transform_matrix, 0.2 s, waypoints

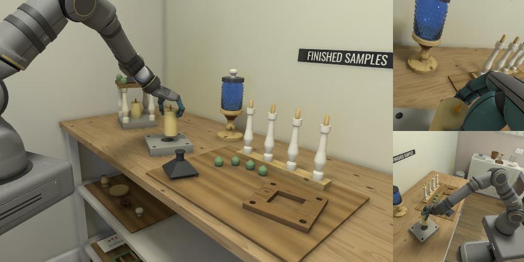R 608 -104 955, 39 11 -91, 24 -97 -2, 39, tips 11 8 104, 17 60 105, 3 61 105. Base. Camera -247 -583 1199, 87 39 -30, 42 -91 2
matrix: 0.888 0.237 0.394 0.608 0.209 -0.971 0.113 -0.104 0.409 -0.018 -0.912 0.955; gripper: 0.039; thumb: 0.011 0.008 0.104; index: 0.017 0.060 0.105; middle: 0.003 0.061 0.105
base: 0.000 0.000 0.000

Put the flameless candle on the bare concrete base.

matrix: 0.880 0.270 0.390 0.618 0.240 -0.963 0.126 -0.084 0.409 -0.017 -0.912 0.946; gripper: 0.024; thumb: 0.011 0.018 0.104; index: 0.017 0.053 0.104; middle: 0.004 0.058 0.104
